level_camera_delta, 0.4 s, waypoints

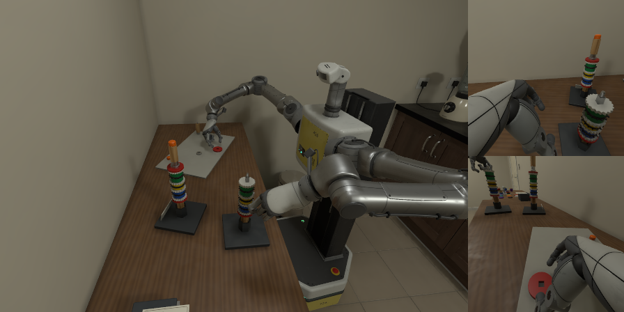R -91 661 1218, 41 87 -29, -60 1 -80, 36, tips 13 15 126, 16 87 128, 7 47 80, -11 43 71. L 98 479 500, -19 87 46, 92 0 38, 32, tips 14 -17 123, 16 -84 124, 7 -47 80, -11 -43 71. Base. Camera 710, 1 52 85, 100 -2 0

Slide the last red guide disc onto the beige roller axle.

R508526494501501500501t500500500m500500500r500500499 L500500500500500500499t500501500i500500499m500500500r500500500 B500500500
